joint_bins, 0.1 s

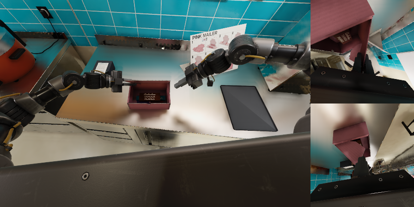R joints 87 53 -99 117 -40 9 71, 478 -162 188, 7 68 -73, -99 12 2, 0. L joints 55 40 -71 96 -32 11 12, 556 65 151, 18 -90 -40, 77 -12 62, 8. Torso joints 836. Base. Camera 115 -9 654, 50 -5 -86, -11 -99 0

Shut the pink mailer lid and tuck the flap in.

138 123 131 127 117 134 136 0 128 128 128 128 128 128 128 0 128 128 128 128
